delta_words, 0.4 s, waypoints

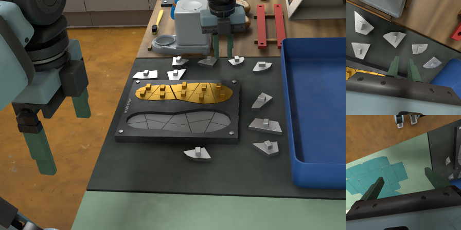R -180 395 500, 0 100 0, 23 0 97, 110. L 82 638 1121, -1 100 0, 100 1 2, 23. Base. Camera 695, -5 60 80, 100 9 0

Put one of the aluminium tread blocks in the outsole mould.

R right 0 L right 39 down 13 away 32 ccw 2 B500500500
